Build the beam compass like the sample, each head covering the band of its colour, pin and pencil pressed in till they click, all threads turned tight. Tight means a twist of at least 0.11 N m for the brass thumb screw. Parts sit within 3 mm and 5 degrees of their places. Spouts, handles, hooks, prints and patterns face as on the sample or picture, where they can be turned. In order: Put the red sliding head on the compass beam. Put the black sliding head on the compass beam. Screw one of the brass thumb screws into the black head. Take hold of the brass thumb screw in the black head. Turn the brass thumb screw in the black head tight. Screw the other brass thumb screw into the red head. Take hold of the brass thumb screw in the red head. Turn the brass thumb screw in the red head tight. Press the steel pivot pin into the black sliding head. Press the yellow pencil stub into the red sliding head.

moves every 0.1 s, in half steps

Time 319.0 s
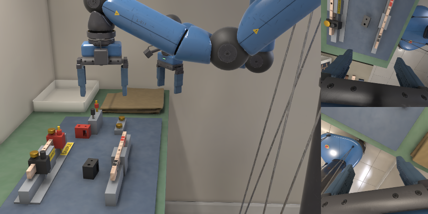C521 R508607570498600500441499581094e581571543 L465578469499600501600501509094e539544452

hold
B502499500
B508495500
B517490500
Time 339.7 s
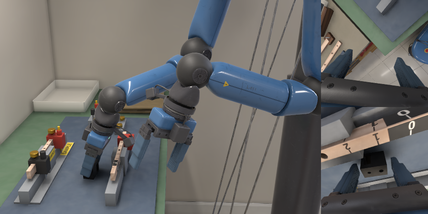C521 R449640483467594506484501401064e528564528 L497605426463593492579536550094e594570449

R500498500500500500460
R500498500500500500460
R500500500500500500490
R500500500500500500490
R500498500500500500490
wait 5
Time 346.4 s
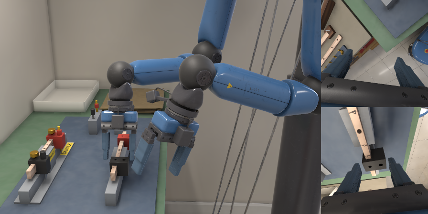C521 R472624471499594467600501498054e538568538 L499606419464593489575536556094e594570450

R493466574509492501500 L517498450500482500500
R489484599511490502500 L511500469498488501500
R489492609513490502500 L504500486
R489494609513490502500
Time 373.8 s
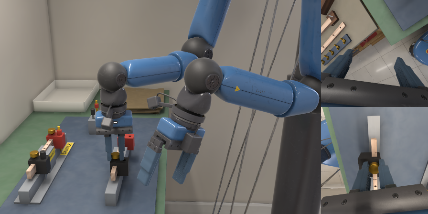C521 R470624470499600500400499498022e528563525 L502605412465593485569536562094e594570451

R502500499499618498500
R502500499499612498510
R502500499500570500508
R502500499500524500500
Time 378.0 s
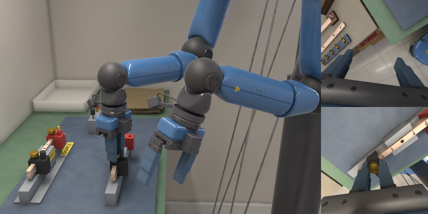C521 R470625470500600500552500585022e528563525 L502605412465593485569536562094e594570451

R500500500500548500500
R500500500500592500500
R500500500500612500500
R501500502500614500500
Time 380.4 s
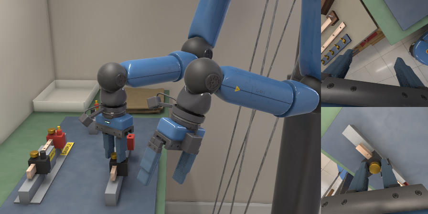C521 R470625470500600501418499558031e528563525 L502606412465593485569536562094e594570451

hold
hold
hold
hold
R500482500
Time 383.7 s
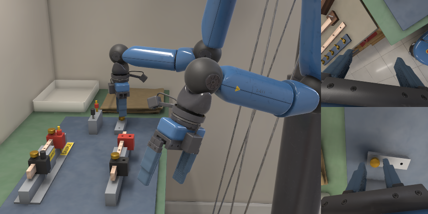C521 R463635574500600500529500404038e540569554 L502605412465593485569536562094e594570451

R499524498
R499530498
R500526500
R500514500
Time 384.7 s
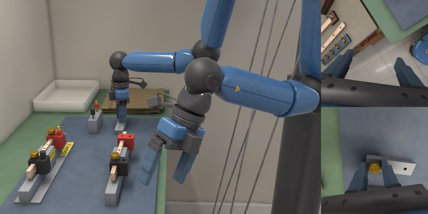C521 R462641574500600500529500404026e539569554 L502605412465593485569536562094e594570451

hold
hold
hold
hold
R502484499
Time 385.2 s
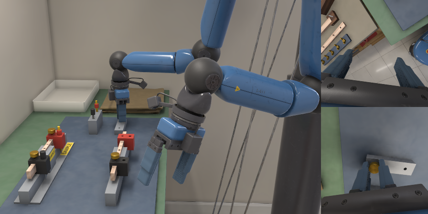C521 R463640574500600500529500404022e539569554 L502605412465593485569536562094e594570451

R501466497500496500500
R502452482500476500500
R504444463500452500500
R505444447500432500500
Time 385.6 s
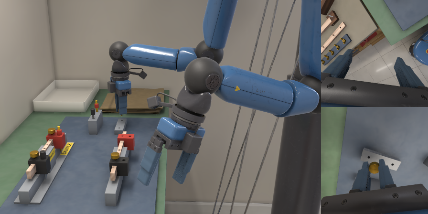C521 R463630568500600500552500415022e541570553 L502605412465593485569536562094e594570451

R507450441500420500500
R508456436499414498500
R508464436499414498500
R508472436500414500500
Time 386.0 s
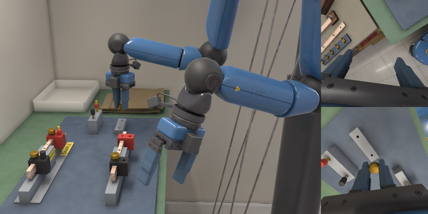C521 R465621555500600501593500463022e544570551 L502605412465593485569536562094e594570451

R508478436498414501500
R506484437498414501500
R507490439499414498500
R508496436500414500500
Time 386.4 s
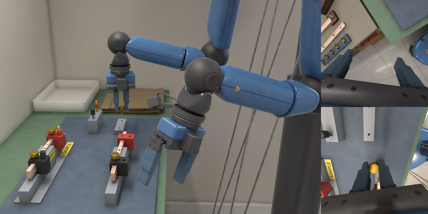C521 R467618541500600500596500528022e545570549 L502605412465593485569536562094e594570451

R508500436500414500500
R508500438500416500500
R506500437498416501500
R506500437497414499500
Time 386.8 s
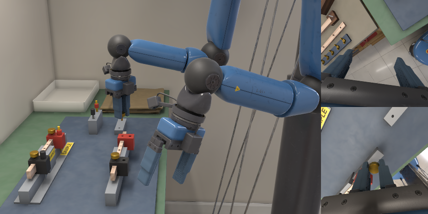C521 R469618526500600500559500581022e545570548 L502605412465593485569536562094e594570451

R508502436499414498500
R508502436500414500500
R507502439498416501500
R507502447498426501500
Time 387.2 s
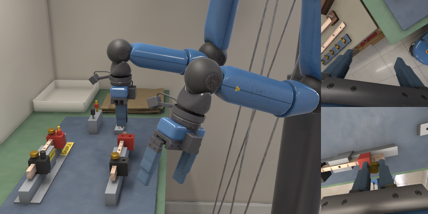C521 R470618513500600500499500600022e543570545 L502605412465593485569536562094e594570451

R506504456500440500500
R503510472500462500500
R502516487498482501500
hold
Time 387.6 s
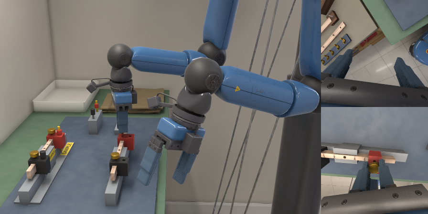C521 R471621507500600500474500597022e542570544 L502605412465593485569536562094e594570451

hold
hold
R500502500501500497500
R500506500
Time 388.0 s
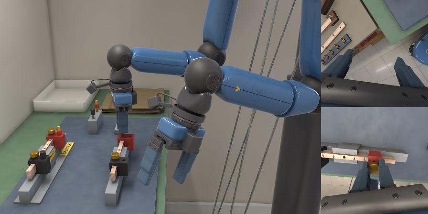C521 R471621508501600500474500597022e542570544 L502605412465593485569536562094e594570451

R498508501501500497500
R500508500
R500508500
R501508502
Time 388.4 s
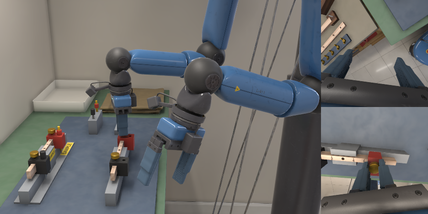C521 R471623508501600501474500597022e541569543 L502605412465593485569536562094e594570451

R501506502
R500504500
hold
hold
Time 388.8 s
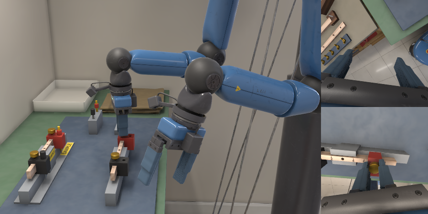C521 R471623508501600500474500597022e541569543 L502605412465593485569536562094e594569451

R500504500500546500500
R500504500500594500500
R500504500502610499500
R500504500502612499500
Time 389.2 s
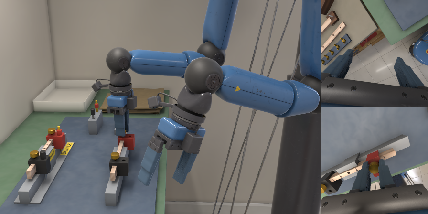C521 R471623507501600500538500592022e541569543 L502605412465593485569536562094e594570451

R501504502502612499500
R501504502502612499500
R501504502502612499500
R501504502502612499500
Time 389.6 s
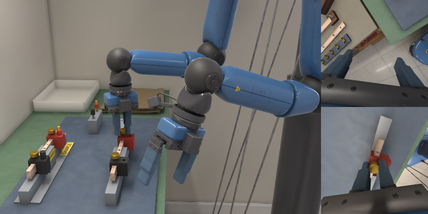C521 R471623507501600500594499533022e542569543 L502605412465593485569536562094e594570451

R501504502502612499500
R501504502502612499500
R501504502501612497500
R503504501501612497500
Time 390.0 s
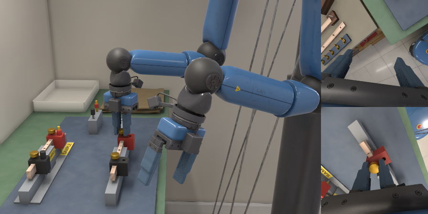C521 R471624508501600500588499452022e542569543 L502605412465593485569536562094e594570451

R503504501502612499500
R503504501502612499500
R503504501501612497500
R503504501501612497500
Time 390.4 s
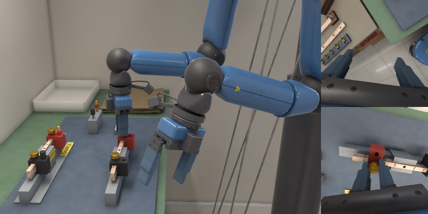C521 R471624508501600500523500403022e542569543 L502605412465593485569536562094e594570451

R502504499502614499500
R502504499500612500500
R500504500500612500500
R500504500500612500500
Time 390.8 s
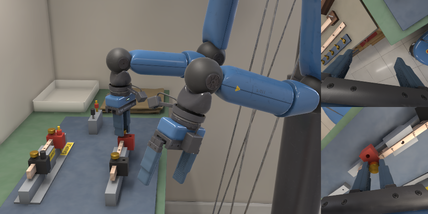C521 R471624508501600500442501418022e541569543 L502605412465593485569536562094e594570451

R500504500502612499500
R500504500502612499500
R500504500502612499500
R500504500502612499500
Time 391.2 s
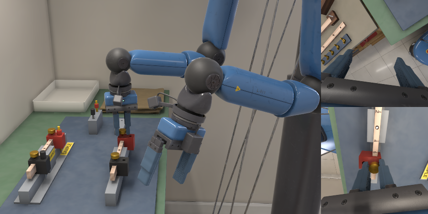C521 R471624508501600500401502488022e541569543 L502605412465593485569536562094e594570451

R500504500502612499500
R500504500502612499500
R500504500503612501500
R500506500503606501510
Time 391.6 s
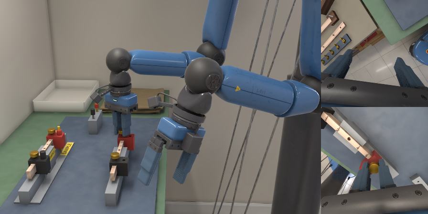C521 R471624508501600500425501566022e541569543 L502605412465593485569536562094e594570451

R500506500500566500508
R501504502500524500500
hold
hold
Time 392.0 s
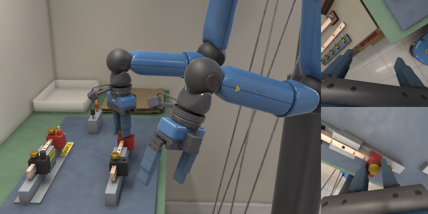C521 R471624508501600500439501579030e542570543 L502605412465593485569536562094e594570451

hold
hold
hold
R500500500
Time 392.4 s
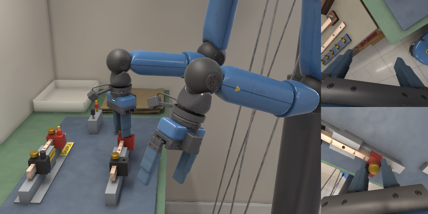C521 R471624508501600500439500579030e542569543 L502605412465593485569536562094e594570451

R500500500500492500500
R500500500499450498500
R500500500497406499500
R500498500498386501500
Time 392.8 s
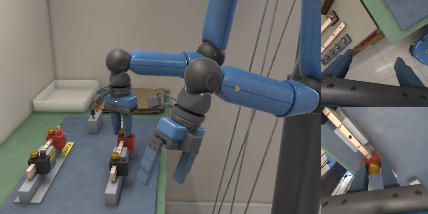C521 R471624508502600500409502542030e541569543 L502605412465593485569536562094e594570451

R500498500498384501500
R502498499498382501500
R500500500498382501500
R500500500500382500500
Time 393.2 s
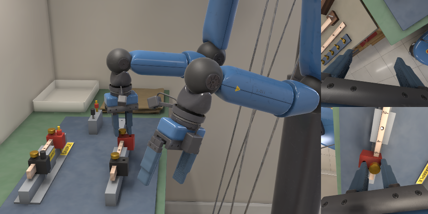C521 R471624508501600500410501456030e542569544 L502605412465593485569536562094e594570451

R500500500500382500500
R500498500498380501500
R500498500498382501500
R500498500500382500500
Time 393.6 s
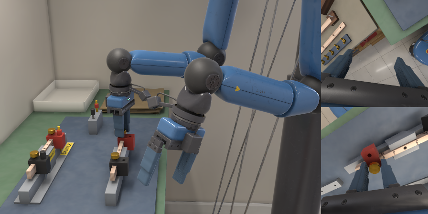C521 R471624508501600500478500402030e542570544 L502605412465593485569536562094e594570451

R502500499500382500500
R502500499500382500500
R500500500500382500500
R500498500500382500500
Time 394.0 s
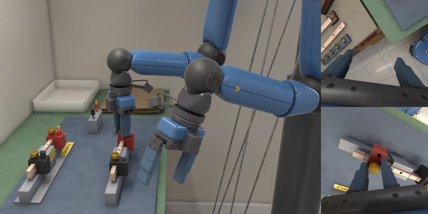C521 R471624507500600500563500422030e542570544 L502605412465593485569536562094e594570451

R500498500500382500500
R501500502500382500500
R501500502500382500500
R500498500500382500500
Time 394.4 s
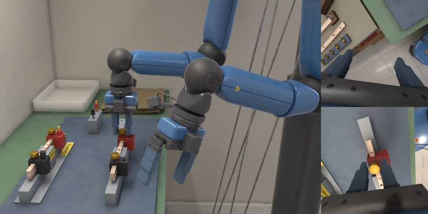C521 R471624508500600500600500500030e542570544 L502605412465593485569536562094e594570451

R500498500500382500500
R500498500500382500500
R500500500500390500470
R502500499500430500500
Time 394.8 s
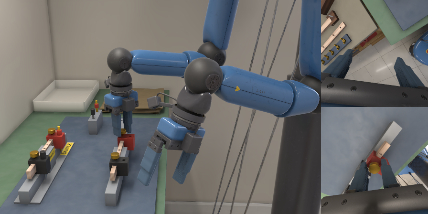C521 R471624508500600500568500573030e542570544 L502605412465593485569536562094e594570451

hold
R500500500500496500500
hold
hold
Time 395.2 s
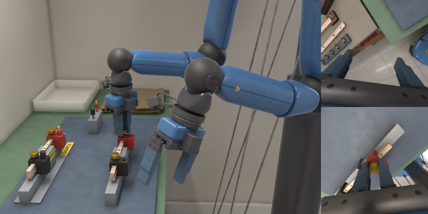C521 R471624508500600500564500577022e542570544 L502605412465593485569536562094e594570451

R500500500500508500500
R500500500500550500500
R500500500500594500500
R500500500500614500500
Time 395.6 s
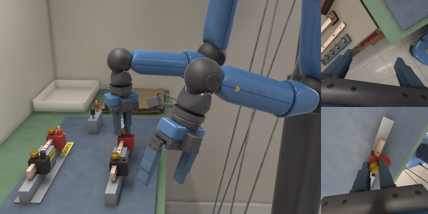C521 R471624508500600500592500539022e542570544 L502605412465593485569536562094e594570451

R500500500500618500500
R500500500500618500500
R501500502500618500500
R501500502500618500500
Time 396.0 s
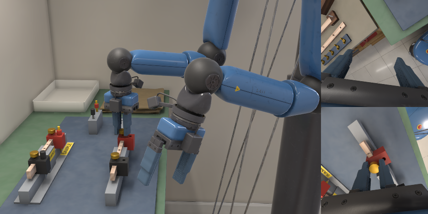C521 R471624508500600500588500452022e542570544 L502605412465593485569536562094e594570451

R501500502500618500500
R500500500502620499500
R500500500502620499500
R503500501500618500500
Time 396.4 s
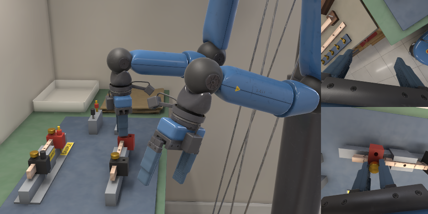C521 R471624508500600500517500401022e542570544 L502605412465593485569536562094e594570451

R503500501500618500500
R502500499500618500500
R502500499500618500500
R502500499499618498500
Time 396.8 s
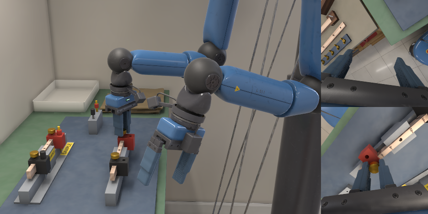C521 R471624508499600500434500425022e542570544 L502605412465593485569536562094e594570451

R502500499499620498500
R502500499500618500500
R502500499500618500500
R502500499499618498500
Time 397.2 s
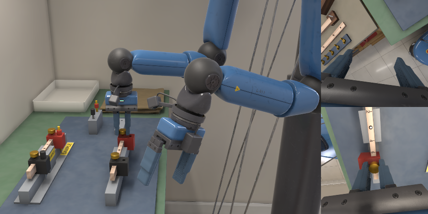C521 R471624508499600500400499505022e543570544 L502605412465593485569536562094e594570451

R502500499499618498500
R500500500499618498500
R502500499500610500510
R502500499500568500508
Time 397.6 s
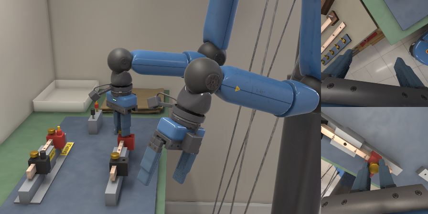C521 R471624508500600500436499577022e542570544 L502605412465593485569536562094e594570451

R502500499499524498500
R500500500499504498500
hold
hold
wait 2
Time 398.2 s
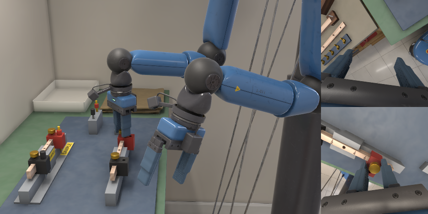C521 R471624508500600500439500579030e542570544 L502605412465593485569536562094e594570451

R500500500500450500500
R500500500500400500500
R500498500500384500500
R500498500500382500500
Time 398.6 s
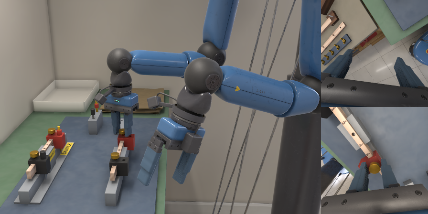C521 R471624508500600500405500532030e542570544 L502605412465593485569536562094e594570451

R502500499500382500500
R502500499500382500500
R500500500500382500500
R500500500500382500500
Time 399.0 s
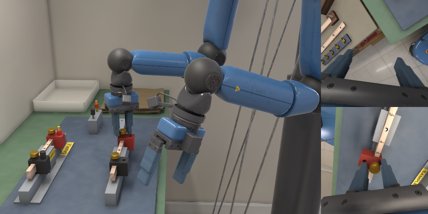C521 R471624508500600500416500446030e542570544 L502605412465593485569536562094e594570451

R500500500499382498500
R500500500499382498500
R500500500500382500500
R500500500500382500500
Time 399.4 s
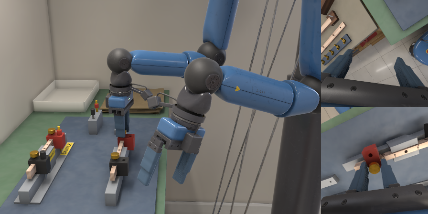C521 R471624508500600500489500401030e542570544 L502605412465593485569536562094e594570451

R500498500500382500500
R500498500500382500500
R501500502500380500500
R501500502500382500500
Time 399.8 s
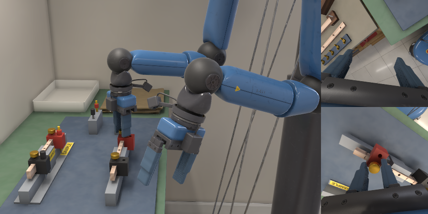C521 R471624508500600500571500430030e542570544 L502605412465593485569536562094e594570451

R500500500500382500500
R500500500500382500500
R500500500500382500500
R500498500500382500500
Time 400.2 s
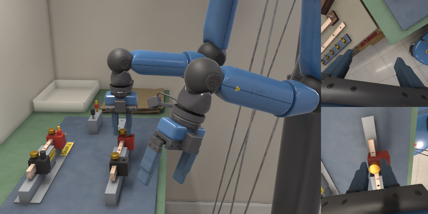C521 R471624508500600500599500512030e542570544 L502605412465593485569536562094e594570451

R500498500500382500500
R500500500500390500470
R500500500500430500500
hold
